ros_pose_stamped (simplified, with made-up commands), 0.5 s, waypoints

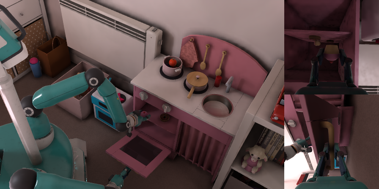R 504 12 153, 71 71 0, 1 0 -100, 13. L 623 249 299, 61 62 -50, -71 70 0, 46. Camera 373 -817 1625, 15 67 -73, 98 -18 3
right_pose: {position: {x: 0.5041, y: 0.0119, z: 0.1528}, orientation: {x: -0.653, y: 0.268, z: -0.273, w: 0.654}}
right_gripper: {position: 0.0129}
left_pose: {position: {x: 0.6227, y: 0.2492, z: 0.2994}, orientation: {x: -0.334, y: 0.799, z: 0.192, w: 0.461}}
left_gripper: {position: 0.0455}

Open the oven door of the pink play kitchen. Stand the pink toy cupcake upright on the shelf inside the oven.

right_pose: {position: {x: 0.5040, y: 0.0114, z: 0.1526}, orientation: {x: -0.655, y: 0.270, z: -0.271, w: 0.652}}
right_gripper: {position: 0.0000}
left_pose: {position: {x: 0.6742, y: 0.3089, z: 0.2654}, orientation: {x: -0.332, y: 0.801, z: 0.191, w: 0.460}}
left_gripper: {position: 0.0398}
